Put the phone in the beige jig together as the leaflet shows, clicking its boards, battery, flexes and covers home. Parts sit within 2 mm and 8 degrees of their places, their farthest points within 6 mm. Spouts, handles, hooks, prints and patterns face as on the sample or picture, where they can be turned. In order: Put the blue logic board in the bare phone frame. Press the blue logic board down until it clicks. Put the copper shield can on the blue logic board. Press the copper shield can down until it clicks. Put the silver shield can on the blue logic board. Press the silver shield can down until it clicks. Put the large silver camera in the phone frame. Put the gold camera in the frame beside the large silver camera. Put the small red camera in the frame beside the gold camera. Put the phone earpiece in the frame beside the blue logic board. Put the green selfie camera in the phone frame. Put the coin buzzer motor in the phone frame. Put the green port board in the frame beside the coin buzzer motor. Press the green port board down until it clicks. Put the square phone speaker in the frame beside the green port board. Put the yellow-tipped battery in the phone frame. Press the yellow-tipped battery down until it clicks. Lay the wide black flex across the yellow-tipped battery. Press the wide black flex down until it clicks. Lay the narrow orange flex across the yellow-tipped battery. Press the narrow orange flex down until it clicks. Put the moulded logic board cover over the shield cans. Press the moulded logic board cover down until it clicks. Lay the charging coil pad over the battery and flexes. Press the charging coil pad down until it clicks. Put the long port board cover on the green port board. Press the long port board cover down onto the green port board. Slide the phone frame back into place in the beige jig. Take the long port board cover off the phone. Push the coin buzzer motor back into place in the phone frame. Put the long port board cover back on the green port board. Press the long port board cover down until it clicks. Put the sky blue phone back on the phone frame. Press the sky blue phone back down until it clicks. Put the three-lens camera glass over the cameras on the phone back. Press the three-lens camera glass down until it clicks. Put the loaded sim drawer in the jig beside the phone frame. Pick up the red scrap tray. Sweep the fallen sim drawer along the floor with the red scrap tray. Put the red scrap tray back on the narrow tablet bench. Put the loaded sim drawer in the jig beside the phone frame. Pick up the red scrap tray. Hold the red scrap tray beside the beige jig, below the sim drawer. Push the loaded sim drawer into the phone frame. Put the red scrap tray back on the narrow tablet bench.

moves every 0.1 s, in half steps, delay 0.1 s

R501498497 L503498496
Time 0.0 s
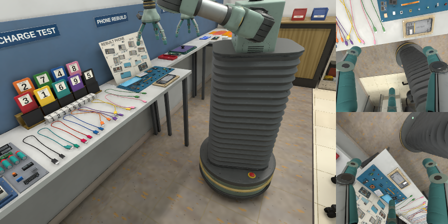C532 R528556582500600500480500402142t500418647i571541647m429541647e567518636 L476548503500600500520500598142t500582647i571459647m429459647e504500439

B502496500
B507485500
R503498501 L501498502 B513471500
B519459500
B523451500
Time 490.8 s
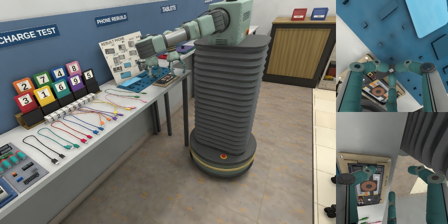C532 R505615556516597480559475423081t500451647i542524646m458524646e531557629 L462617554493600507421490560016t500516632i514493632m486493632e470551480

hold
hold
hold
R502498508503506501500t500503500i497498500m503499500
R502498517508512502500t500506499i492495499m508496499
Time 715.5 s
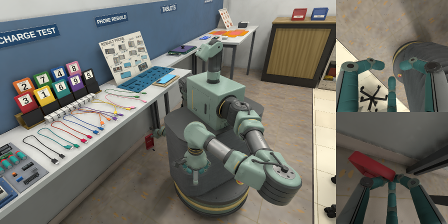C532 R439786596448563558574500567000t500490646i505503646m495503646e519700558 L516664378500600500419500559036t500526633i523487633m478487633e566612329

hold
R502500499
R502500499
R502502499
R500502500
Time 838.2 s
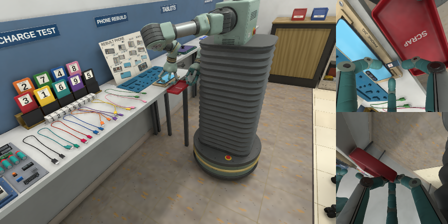C532 R525628536455563436586510449000t500490645i505504644m494503644e596616623 L490621533478596516577527442046t500531633i527484633m473484633e481536464

hold
hold
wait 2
L501498502
L500498504
L498498505
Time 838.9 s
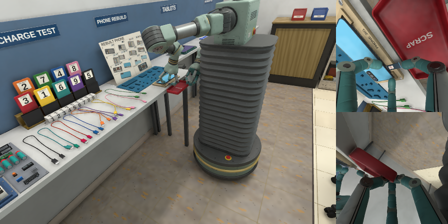C532 R525628536455563437586510449000t500490645i505504644m494503644e596616623 L490622534474594520576533443046t500531633i527484633m473484633e481538463

L500498504
L500498504
hold
L502498504
hold
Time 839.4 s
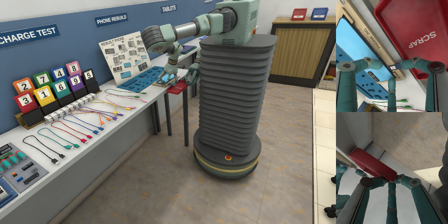C532 R525628536455563437586510449000t500490645i505504644m494503644e596616623 L489622535474594520576533443046t500531633i527484633m473484633e481538464

L502496504
hold
L502496504
L501498502
hold
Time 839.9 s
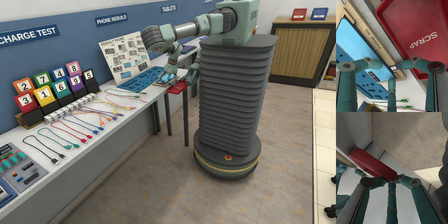C532 R525628536455563436586510449000t500490645i505504644m494503644e596616623 L489622535474595520576533443046t500531633i527484633m473484633e481538464

hold
hold
hold
hold
hold
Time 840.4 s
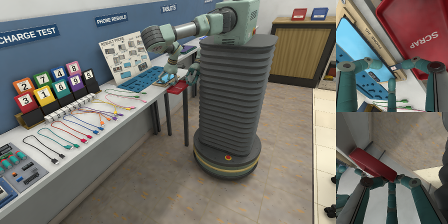C532 R525628536455563436586510449000t500490645i505504644m494503644e596616623 L489623535474594520576533443046t500531633i527484633m473484633e481538464

L501496502500496500500
hold
L500498504498494501500
L500498504498494501500
L499496503
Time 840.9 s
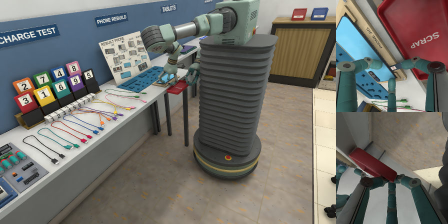C532 R525628536455563436586510449000t500490645i505504644m494503644e596616623 L489622536474595519577533445046t500531633i527484633m473484633e480538465

L499494503500496500500
L501494502500494500500
L501494502
L501494502
L499494503
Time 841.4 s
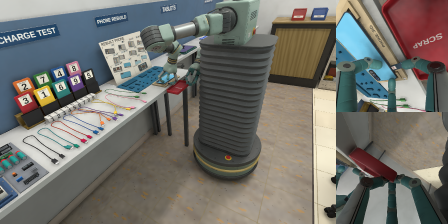C532 R525628536455563437586510449000t500490645i505504644m494503644e596616623 L488622536473595517579532448046t500531633i527484633m473484633e480538466

L499494503
L499496503
L498496501
L500496500
hold
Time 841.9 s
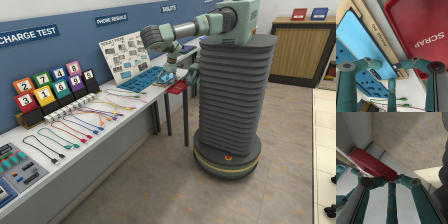C532 R525628536455563436586510449000t500490645i505504644m494503644e596616623 L487622537473595517579532448046t500531633i527484633m473484633e480538467

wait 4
L501496502
L497496504
L494496506
L492498507
L492498507499500498500
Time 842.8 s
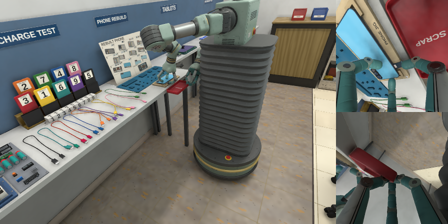C532 R525628536455563437586510449000t500490645i505504644m494503644e596616623 L486621537473595517579532448046t500531632i527484633m473484633e479538467

L493498508
L491500509498500496500
L492500507
L492500507499500498500t500501501
L494498506
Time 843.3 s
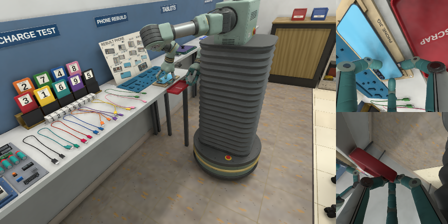C532 R525628536455563436586510449000t500490645i505504644m494503644e595616623 L484621538475595516580530448045t500530632i527484633m473484633e479537468

L496498505
L496498505t500501501
L496500505t500501501
L496500505
L496500505
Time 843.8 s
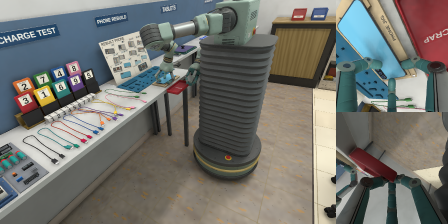C532 R525628536455563437586510449000t500490645i505504644m494503644e595616623 L483621539476596516580529448046t500531632i527484633m473484633e479537468

L496498505
hold
Lt500500501
L499500503t500499501
hold
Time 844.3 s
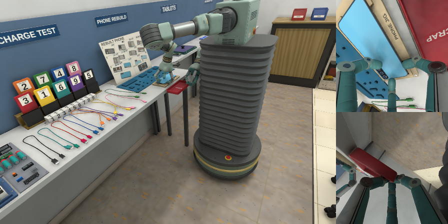C532 R525628536455563436586510449000t500490645i505504644m494503644e595616623 L482621540476596516580529448047t500532633i527484633m473484633e478536469

Lt500498501
hold
hold
Lt500498500
hold
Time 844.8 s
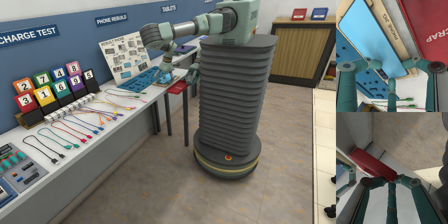C532 R525628536455563436586510449000t500490645i505504644m494503644e595616623 L482621540476596516580529448047t500532633i527484633m473484633e478536469

hold
Lt500497500
hold
hold
hold
